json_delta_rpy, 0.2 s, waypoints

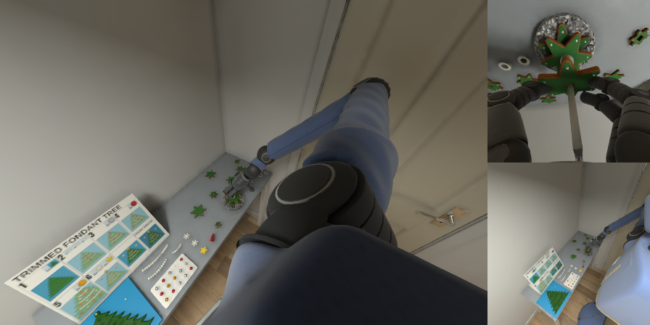R 505 -535 113, 50 10 -86, 2 99 13, 51, tips 0 -38 166, 15 40 166, -15 31 163. Base. Head -55 43. Camera 100 -79 898, 42 -60 -68, -82 -57 0

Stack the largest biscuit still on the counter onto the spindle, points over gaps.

{"arm": {"position": {"x": -0.8, "y": -0.1, "z": -29.8}, "rotation": {"roll": -0.1, "pitch": -0.2, "yaw": -0.1}, "grip": 0.24, "thumb": {"thumb_x": 0.0, "thumb_y": 6.0, "thumb_z": -0.9}, "index": {"index_x": 0.0, "index_y": -7.4, "index_z": -1.5}, "middle": {"middle_x": 0.0, "middle_y": -0.1, "middle_z": 0.1}}}
